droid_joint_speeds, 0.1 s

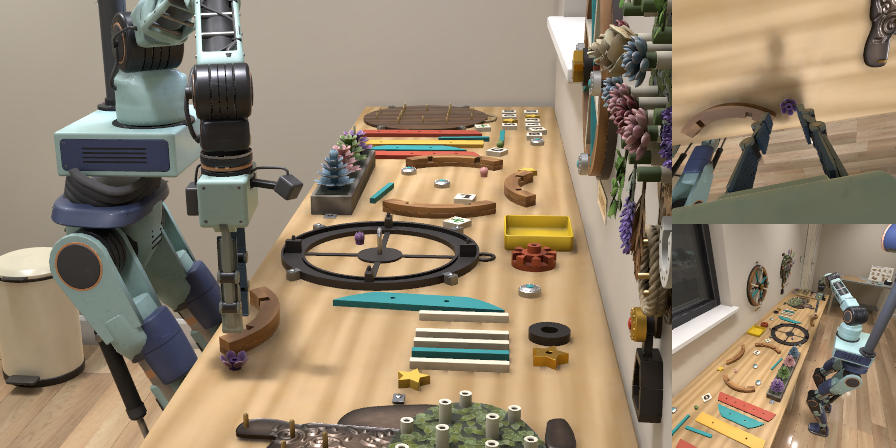R joints 54 66 -25 51 25 69 -79, 322 -600 880, 0 2 -100, 8 -100 -2, 44. Torso joints 373. Base. Camera 647 -1826 1368, -15 95 -29, 99 15 -3

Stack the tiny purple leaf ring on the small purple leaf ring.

[0.02, 0.07, 0.01, -0.07, 0.00, 0.00, 0.00, 0.68, 0.000, 0.000, 0.000, 0.00]
